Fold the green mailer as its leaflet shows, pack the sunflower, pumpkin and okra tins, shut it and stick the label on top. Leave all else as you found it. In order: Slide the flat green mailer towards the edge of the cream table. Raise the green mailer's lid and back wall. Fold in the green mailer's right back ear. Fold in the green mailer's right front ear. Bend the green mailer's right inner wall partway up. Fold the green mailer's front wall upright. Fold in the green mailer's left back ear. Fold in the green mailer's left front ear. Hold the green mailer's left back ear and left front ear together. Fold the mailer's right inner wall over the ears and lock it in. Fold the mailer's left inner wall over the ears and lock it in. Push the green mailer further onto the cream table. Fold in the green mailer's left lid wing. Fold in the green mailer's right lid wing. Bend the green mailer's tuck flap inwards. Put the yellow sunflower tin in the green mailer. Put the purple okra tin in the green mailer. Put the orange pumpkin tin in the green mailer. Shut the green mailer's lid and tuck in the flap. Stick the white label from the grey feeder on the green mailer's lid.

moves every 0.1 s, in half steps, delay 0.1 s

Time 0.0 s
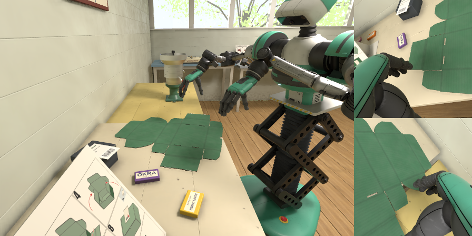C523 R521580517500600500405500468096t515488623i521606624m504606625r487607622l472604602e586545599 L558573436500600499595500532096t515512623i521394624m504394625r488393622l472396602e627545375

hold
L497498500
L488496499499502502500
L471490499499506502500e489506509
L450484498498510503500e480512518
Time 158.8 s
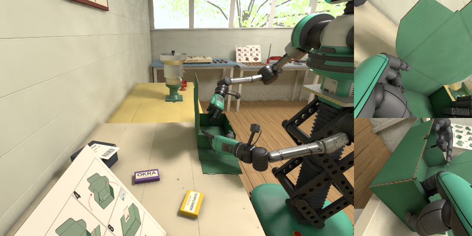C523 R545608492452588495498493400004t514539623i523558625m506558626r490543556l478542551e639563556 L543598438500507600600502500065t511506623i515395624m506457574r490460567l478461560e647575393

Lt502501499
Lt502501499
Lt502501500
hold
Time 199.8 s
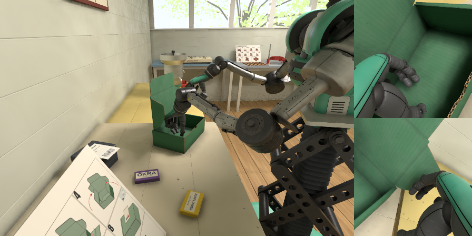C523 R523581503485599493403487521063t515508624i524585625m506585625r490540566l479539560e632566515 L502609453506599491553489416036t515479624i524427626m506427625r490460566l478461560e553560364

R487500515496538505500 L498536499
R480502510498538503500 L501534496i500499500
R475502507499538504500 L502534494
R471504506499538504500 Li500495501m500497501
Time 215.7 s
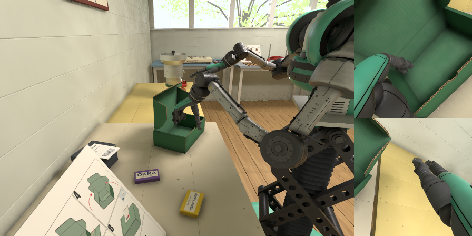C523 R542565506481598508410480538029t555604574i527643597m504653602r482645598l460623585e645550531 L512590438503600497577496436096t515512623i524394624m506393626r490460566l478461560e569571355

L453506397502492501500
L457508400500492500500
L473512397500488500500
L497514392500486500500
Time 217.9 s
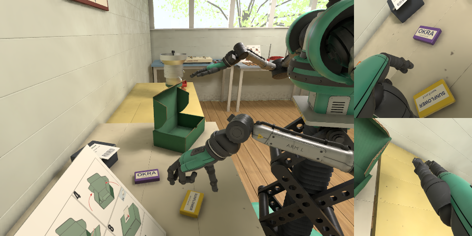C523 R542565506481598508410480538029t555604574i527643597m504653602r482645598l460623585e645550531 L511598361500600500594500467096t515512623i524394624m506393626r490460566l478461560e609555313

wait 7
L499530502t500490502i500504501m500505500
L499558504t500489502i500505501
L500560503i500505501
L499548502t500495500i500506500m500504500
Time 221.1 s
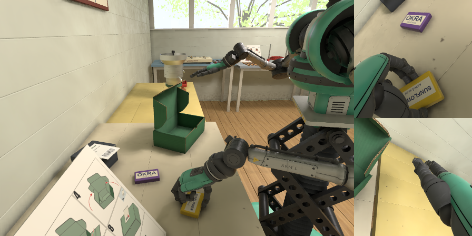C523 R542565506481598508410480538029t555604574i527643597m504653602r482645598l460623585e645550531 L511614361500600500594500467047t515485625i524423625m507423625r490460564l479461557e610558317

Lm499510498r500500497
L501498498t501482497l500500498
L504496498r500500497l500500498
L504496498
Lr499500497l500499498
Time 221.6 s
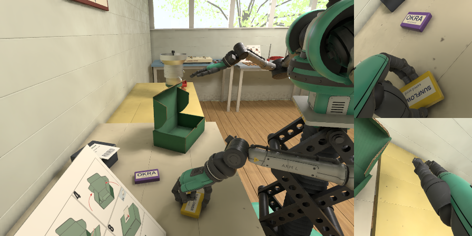C523 R542565506481598508410480538029t555604574i527643597m504653602r482645598l460623585e645550531 L512614361500600500594500467046t515485625i524423626m506423626r491460561l479461555e610558316

hold
hold
L500462500r500499498l500499498
L499428504
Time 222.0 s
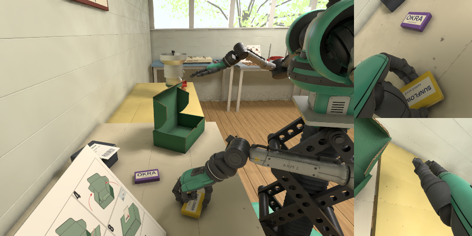C523 R542565506481598508410480538029t555604574i527643597m504653602r482645598l460623585e645550531 L512613361500600500594500467046t515485625i524423626m506423626r490460558l479460553e610558316

L496422519498504499500
L493438540498506499500t500482497r500498499l500499499
L488456568500510500500
L483472592500514500500
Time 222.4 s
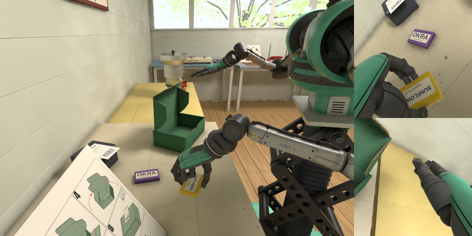C523 R542565506481598508410480538029t555604574i527643597m504653602r482645598l460623585e645550531 L511599367500600500593500464046t515485624i524423626m506423626r490458556l478458551e607556314

L482482603500516500500
L483484606500516500500
L484482607503516500500
L484480607503516500500
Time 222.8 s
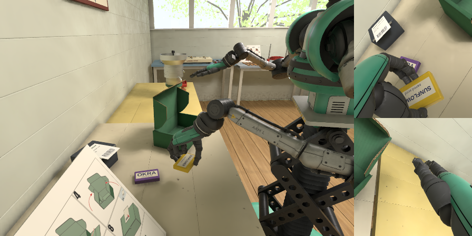C523 R542565506481598508410480538029t555604574i527643597m504653602r482645598l460623585e645550531 L507595388500600499589499454046t514485624i524423626m506423626r490457556l478458550e592560319

L485482605500516500500e438530569
L491484605500514500500e444528573
L507486604502512501500
L523488598502510501500
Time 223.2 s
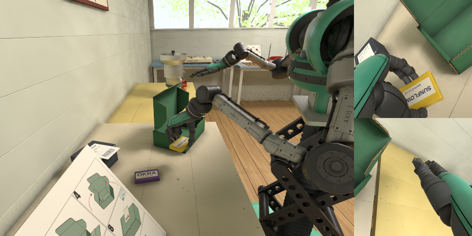C523 R542565506481598508410480538029t555604574i527643597m504653602r482645598l460623585e645550531 L505591411501600499583499445046t514485624i524423626m506423626r490457556l478458550e578565333

L540490595502508501500
L550492595
L546496597500496500500
L538498601501490498500
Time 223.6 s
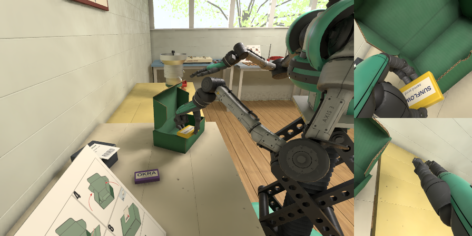C523 R542565506481598508410480538029t555604574i527643597m504653602r482645598l460623585e645550531 L513590431500600500581500441046t514485624i524423626m506423626r490457556l478458550e573570346

L532498602501488498500
L529498603500486500500
L525496605502484501500e472490583
L519498603502486501500e447470570
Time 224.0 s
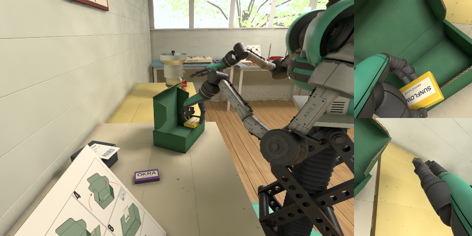C523 R542565506481598508410480538029t555604574i527643597m504653602r482645598l460623585e645550531 L520589453501600500586499449046t514485624i524423626m506423626r490457556l478458550e571573365

L488502592500490500500e434456561
L459506577e449458560
L463504545e475474538
hold
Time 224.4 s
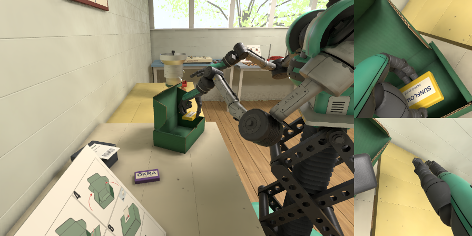C523 R542565506481598508410480538029t555604574i527643597m504653602r482645598l460623585e645550531 L516590471500600499589499455046t514485624i524423626m506423626r490457556l478458550e560565379

L498498499
L500498497502500501500
L500500500
hold
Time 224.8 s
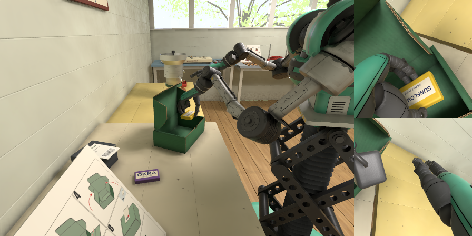C523 R542565506481598508410480538029t555604574i527643597m504653602r482645598l460623585e645550531 L515590472500600500589500455046t514485624i524424626m506423626r490457556l478458550e559564381

hold
hold
L490528503
L483558507
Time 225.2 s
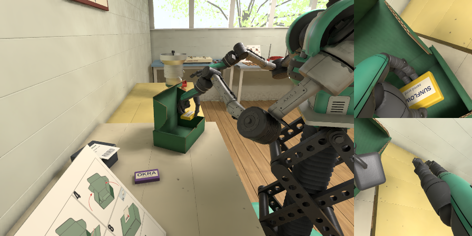C523 R542565506481598508410480538029t555604574i527643597m504653602r482645598l460623585e645550531 L515590472500600500589500455046t514485624i524424626m506423626r490457556l478458550e559564381

L483570507
L486566505500498500500
L494562501
L500554500
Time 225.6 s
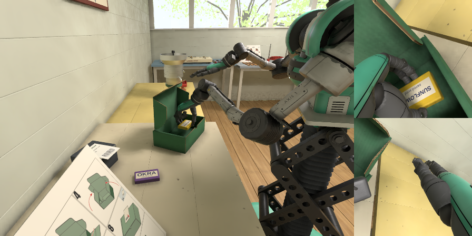C523 R542565506481598508410480538029t555604574i527643597m504653602r482645598l460623585e645550531 L512605473500600500589499455046t514485624i524424626m506423626r490457556l478458550e561566382

L501540498
L500528500
L500514500
L502504501
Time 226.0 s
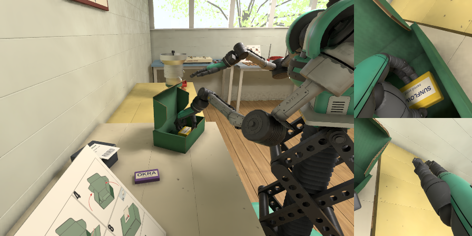C523 R542565506481598508410480538029t555604574i527643597m504653602r482645598l460623585e645550531 L512613473500600500589500455046t514485624i524424626m506423626r490457556l478458550e563567382

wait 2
Lt501486498i499507499m500507498
Lt500495500i500503500m500502500
Lt500501500i500499500m500499500
Lt500501500i500499500m500499500
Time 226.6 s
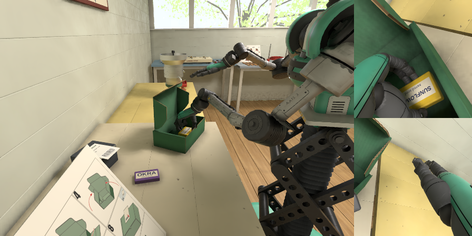C523 R542565506481598508410480538029t555604574i527643597m504653602r482645598l460623585e645550531 L512613473500600500589500455048t514486625i523423626m506423626r490457556l478458550e564567382

Lt500501500i500498500m500498500
Lt500502500i500497500m500498500
Lt500505500i500494500m500494500r500501502l500501501
Lt501510500i500489500m500489500r500503503l501503503
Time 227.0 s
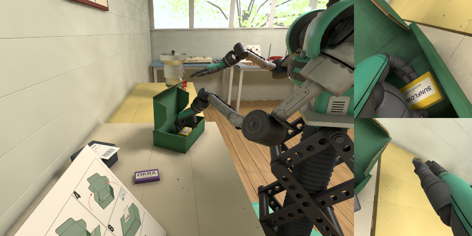C523 R542565506481598508410480538029t555604574i527643597m504653602r482645598l460623585e645550531 L512613473500600500589500455053t514488625i524420626m506420626r490457556l478458550e564567382

L500498500t501514500i500485500m500485500r500502506l500501504
Lt501516500i500484500m500484500r500501504l500501503
Lt500515498i500485498m500484499r500500503l501500505
Lm500489499r500500502
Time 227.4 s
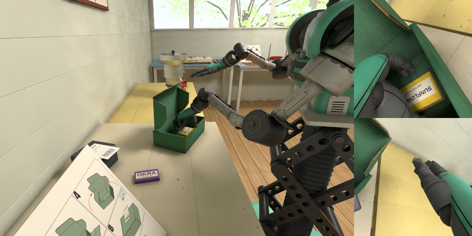C523 R542565506481598508410480538029t555604574i527643597m504653602r482645598l460623585e645550531 L512613473500600500589500455088t515505625i524401626m506402626r490460561l478460555e564567382

Li500495499r500500502l501500504
Lr500500502l500500502
Li500499500r500500502
Lr500500502
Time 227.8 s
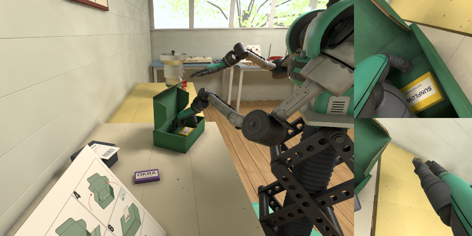C523 R542565506481598508410480538029t555604574i527643597m504653602r482645598l460623585e645550531 L512613473500600500589500455096t515512623i524394624m506394625r490460564l479461559e564567382

Lr500500502
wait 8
L500498500
L501492498
L502460497
L505426496e482490494
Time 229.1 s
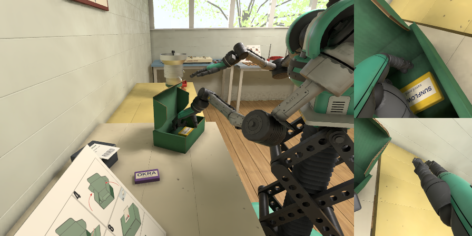C523 R542565506481598508410480538029t555604574i527643597m504653602r482645598l460623585e645550531 L512612473500600500589500455096t515512623i524394624m506394625r490460566l479461559e563567382

L512404494
L523406485
L542434459
L552464434498504499500
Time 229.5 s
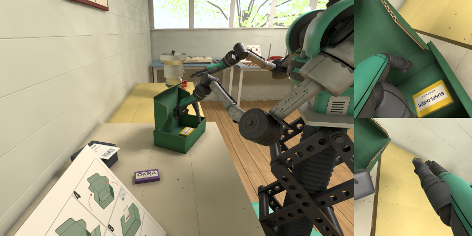C523 R542565506481598508410480538029t555604574i527643597m504653602r482645598l460623585e645550531 L514595472500600500589500455096t515511623i524394624m506394625r490460566l479461559e560565380

L530486411498508499500
L498494397500512500500e503500396
L475500391500516500500e500488387
L469500389498518499500e502480388
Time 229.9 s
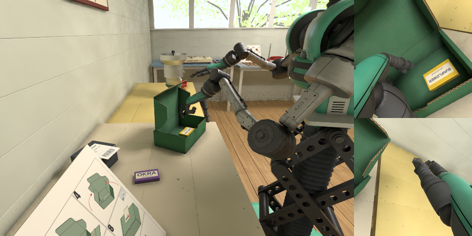C523 R542565506481598508410480538029t555604574i527643597m504653602r482645598l460623585e645550531 L520590455499600500587501451096t515512623i524394624m506394625r490460566l479461559e563568363

L468500391500518497500e505472390
L464500393500520500500
L453502397500526500500
L444504403498532499500
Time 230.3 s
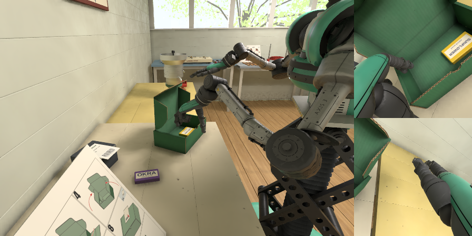C523 R542565506481598508410480538029t555604574i527643597m504653602r482645598l460623585e645550531 L514590432500600500579500439096t515512623i524394624m506394625r490460566l479461559e564562340

L436508411498536499500
L431510418500538500500
L425512426502538501500
L423514432502538501500
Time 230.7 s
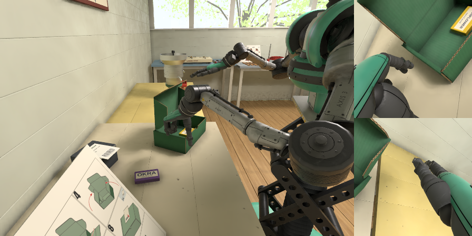C523 R542565506481598508410480538029t555604574i527643597m504653602r482645598l460623585e645550531 L501592412500600499561499421096t515512623i524394624m506394625r490460566l479461559e563551325

L422518437500538500500
L421520438500540500500
L423520439500540500500
L428518443500538500500
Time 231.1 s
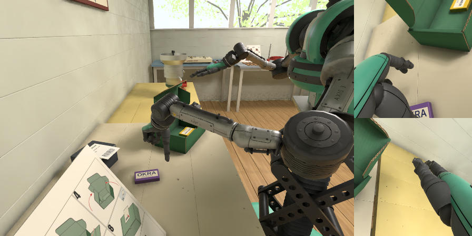C523 R542565506481598508410480538029t555604574i527643597m504653602r482645598l460623585e645550531 L484595398500600500537500407096t515512623i524394624m506394625r490460566l479461559e558547326

L456510466500524500500
L485504487
hold
hold
